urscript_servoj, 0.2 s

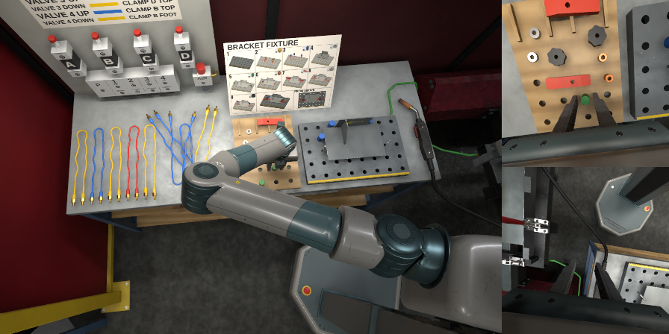R joints 82 43 -92 125 -99 87 -118, 486 -182 161, 0 0 -100, -34 94 0, 46. L joints 63 89 -101 122 -113 59 59, 339 511 20, 0 0 -100, 33 -94 0, 37. Torso joints 790. Base. Camera -40 532 1199, 29 6 -96, 24 -97 2
servoj([1.4387, 0.7567, -1.6132, 2.1745, -1.7311, 1.5172, -2.0661]) # right
rq_move(163) # right
servoj([1.0952, 1.5532, -1.7629, 2.1341, -1.9759, 1.0262, 1.0343]) # left
rq_move(181) # left
set_torso([0.790])
set_base([0.000, 0.000, 0.0000])

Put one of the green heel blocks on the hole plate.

servoj([1.0912, 1.5535, -1.7651, 2.1360, -1.9877, 1.0173, 1.0418]) # left
rq_move(255) # left
set_base([0.000, 0.000, -0.0001])
